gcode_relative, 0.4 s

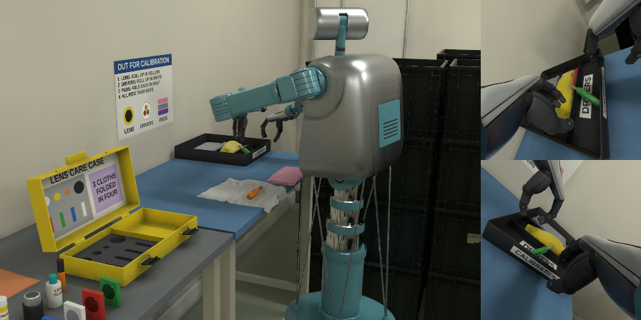R 467 -143 918, 24 4 -97, 96 16 24, 39, tips 15 19 125, 21 74 126, 4 74 126. L 527 -5 932, 3 -4 -100, -82 56 -5, 37, tips 15 -21 124, 21 -73 125, 4 -73 125. Base. Camera -937 1838 1462, 60 -76 -26, -78 -62 1

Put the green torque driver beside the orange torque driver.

T1 G91 G1 X0.0 Y0.0 Z0.0 A0.0 B0.0 C0.0 S39.7
T2 G91 G1 X3.7 Y-17.9 Z-0.1 A2.4 B-1.0 C-14.7 S37.2
